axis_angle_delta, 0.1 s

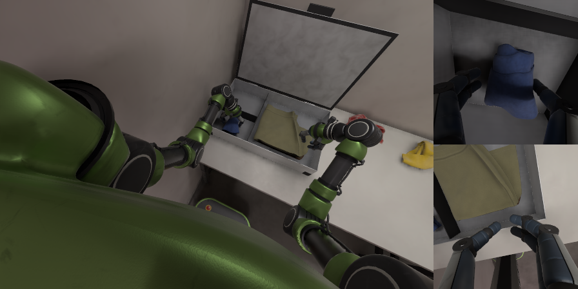R 557 -198 213, 18 0 -98, -17 -98 -3, 14, tips 0 -16 146, 12 15 146, -12 15 146. L 609 184 44, 0 0 -100, 9 -100 0, 83, tips 0 51 145, 12 -50 147, -12 -49 146. Base. Head 26 64. Camera 90 27 867, 39 19 -90, 44 -90 0

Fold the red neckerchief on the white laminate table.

right position: 0.0 0.0 0.0; gripper: 1.4; thumb: 0.0 0.0 0.0; index: 0.0 0.0 0.0; middle: 0.0 0.0 0.0
left position: 0.0 0.0 2.5; rotation: 0.01 0.97 -0.24 0.1; gripper: 8.4; thumb: 0.0 0.0 0.0; index: 0.0 0.0 0.0; middle: 0.0 0.0 0.0
base: 0.0 0.0 0.0
